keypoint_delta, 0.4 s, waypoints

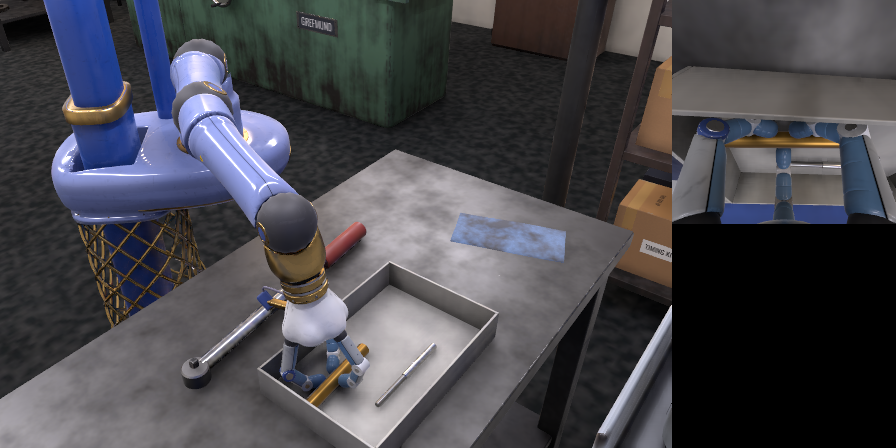R -25 661 575, 19 97 -15, 91 -12 41, 20, tips 0 -16 132, 13 7 132, -21 11 133. Camera 1467, -2 57 82, 100 3 0

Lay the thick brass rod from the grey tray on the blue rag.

R501503499506499504493500498t500506500i495497500m501500500
